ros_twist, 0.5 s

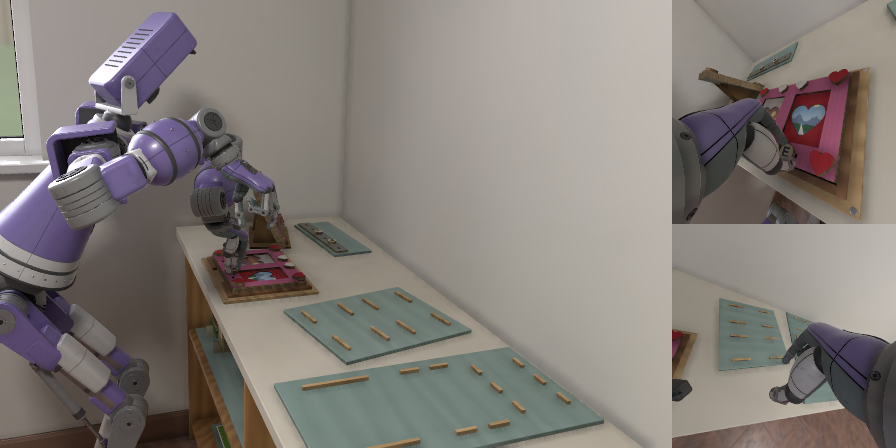R 401 -360 252, 0 0 -100, 94 -34 0, 27, tips 15 18 125, 15 76 126, 6 43 74, -10 40 66. L 375 -107 59, -6 6 -100, -62 -78 -1, 11, tips 15 -28 125, 15 -64 126, 7 -44 71, -10 -40 63. Base. Camera 240 -1713 661, 23 93 -29, 97 -23 4

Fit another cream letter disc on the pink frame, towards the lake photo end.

right_twist: {linear: {x: 0.000, y: 0.000, z: 0.000}, angular: {x: 0.00, y: 0.00, z: 0.00}}
right_gripper: {position: 0.027}
right_thumb: {thumb_x: 0.000, thumb_y: 0.000, thumb_z: 0.000}
right_index: {index_x: 0.000, index_y: 0.000, index_z: 0.000}
right_middle: {middle_x: 0.000, middle_y: 0.000, middle_z: 0.000}
right_ring: {ring_x: 0.000, ring_y: 0.000, ring_z: 0.000}
left_twist: {linear: {x: 0.001, y: 0.000, z: -0.007}, angular: {x: -0.02, y: 0.01, z: -0.02}}
left_gripper: {position: 0.000}
left_thumb: {thumb_x: 0.000, thumb_y: 0.000, thumb_z: 0.000}
left_index: {index_x: 0.000, index_y: 0.000, index_z: 0.000}
left_middle: {middle_x: 0.000, middle_y: 0.000, middle_z: 0.000}
left_ring: {ring_x: 0.000, ring_y: 0.000, ring_z: 0.000}
cmd_vel: {linear: {x: 0.000, y: 0.000}, angular: {z: 0.000}}
